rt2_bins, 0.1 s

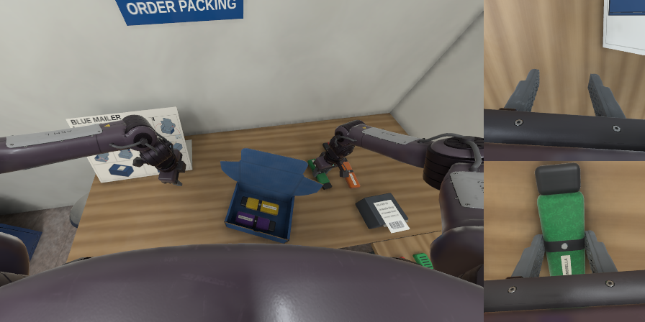R 526 -369 22, 0 0 -100, -28 96 0, 47. L 447 240 143, 16 -1 -99, 99 -4 16, 58. Base. Head 0 57. Camera 126 0 756, 54 0 -84, 0 -100 0

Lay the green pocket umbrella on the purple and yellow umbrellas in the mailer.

0 128 128 137 128 128 128 168 128 128 128 128 128 128 120 128 128 128 128 128
